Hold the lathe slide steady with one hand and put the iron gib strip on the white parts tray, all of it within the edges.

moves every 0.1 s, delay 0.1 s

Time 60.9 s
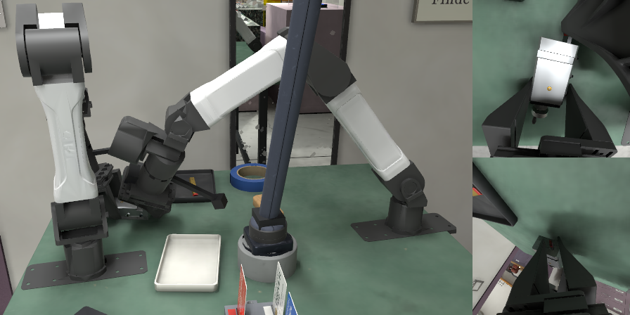C522 R462612459458578547500552414020 L442614458523597491503490401054

R495505506500500498480 L499498501500500500500
L499499501500500501500
L498500501
L497501502501500502500
R499503503 L496502502501500503500
R504501503501500499500 L493503502501500504500
R511499503501500498500 L492503503501500505500
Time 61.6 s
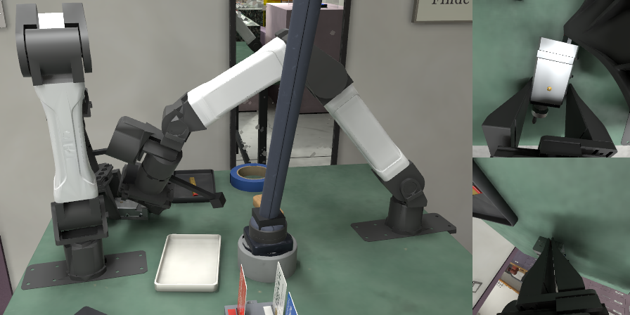C522 R461613460459578547501552414003 L442615458522597491503490401054

R519500503501500497500 L491504503
R527501502501501496500 L489504504501500506500
R533501501
R537501500
R539501500
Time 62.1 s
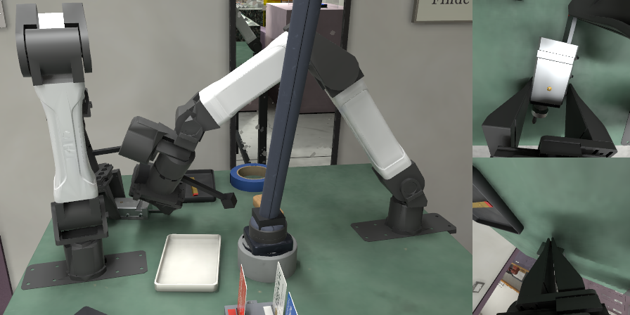C522 R468613459459578547501551414003 L441615458522597491503490401054

R539501500502501496500
R538501500
R535500500
R529500500500500499500 L491504503501500505500
R521498499500500502500 L493503502501500504500
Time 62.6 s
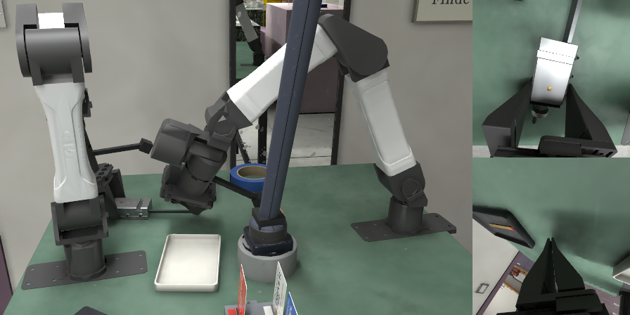C522 R483613459461579548502553415003 L441615458522597491503490401054

R511493498 L496502502501500503500
R503486497500500504500 L498501501500500501500
R497478498500500505500 L499500501
R495473499500500505500 L500499501500500500500
R495477500 L500499501
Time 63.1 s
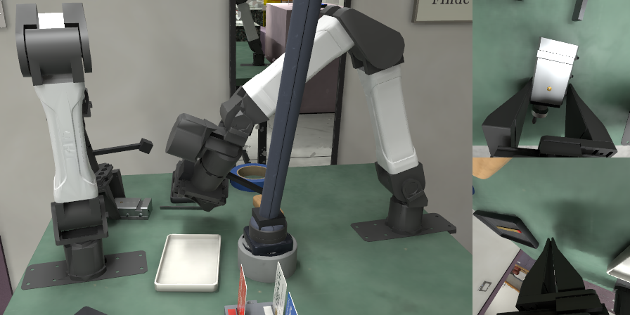C522 R487609459459578547501552415003 L442614458522597490503490401054

R495485499500501503500
hold
hold
R497488498499496502500 L500499500499507500500
R498484495499491501500 L500499499498514499500
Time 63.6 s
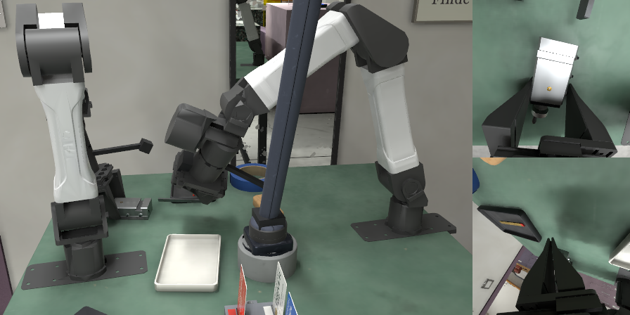C522 R486606459458578547500552414003 L442614458522597490503489401054

R497482490498483501500 L500499499498519499500
R497484487497478501500 L501500498498519499500
R496487483497475501500 L502500497498519499500
R495489480498474501500 L501500497498520499500
R494491479498473501500 L501500496497520499500
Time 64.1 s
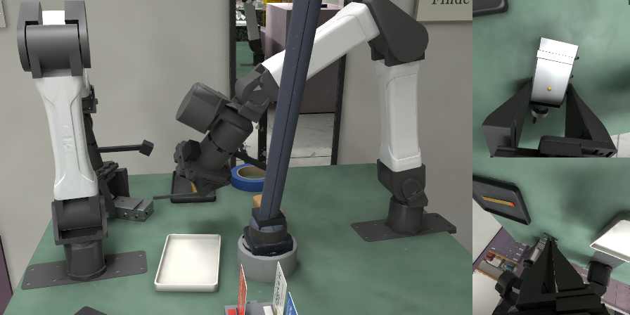C522 R485600453446579528527548417003 L442614458520597484475490404054

R493492478497474500500 L501500496497519500500
R493494478497474500500 L501501496497519500500
R493495478498474500500 L501501495497520500500
R493496478498474500500 L500501494497520500500
R493498479498474499500 L500501494497520500500
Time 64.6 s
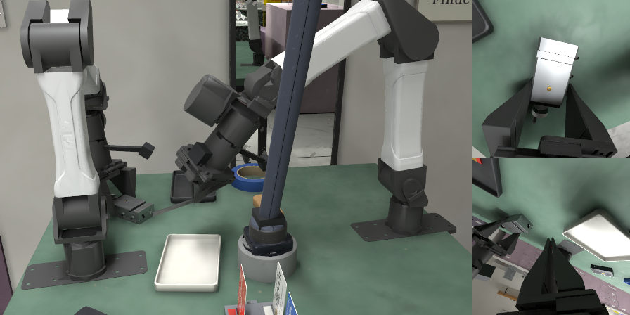C522 R483599444443582501562543435003 L443614459516596479448490415054

R493501479498474498500 L500501495496520500500
R493504479498474497500 L500501495496520500500
R492507480498475497500 L500501495496520500500
R493508482498475498500 L500502494496519501500
R494510485498475498500 L499502494496520501500
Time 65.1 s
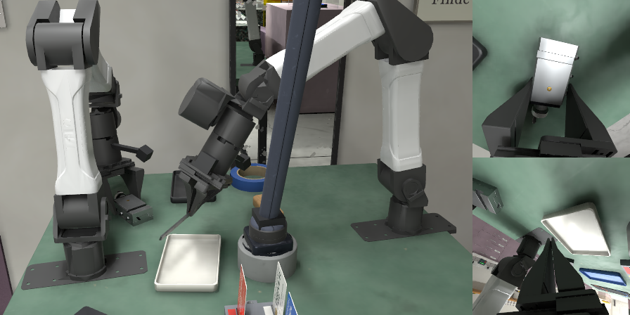C522 R481601434453585475586538466003 L443613460511596475426491434054

R495512488498477498500 L499502493496520501500
R496516490498482498500 L499502493496517501500
R498517493499489499500 L498502493496513502500
R498512496499494500500 L497502493496509502500
hold
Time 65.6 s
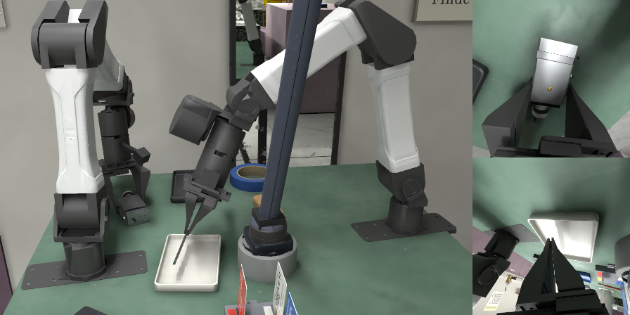C522 R480608429465585462593535492003 L444613460505596473413492452054

hold
R501505500
R501506500500500499500
R503511500500501498500
R505517502500502497500
R505519502501502497500
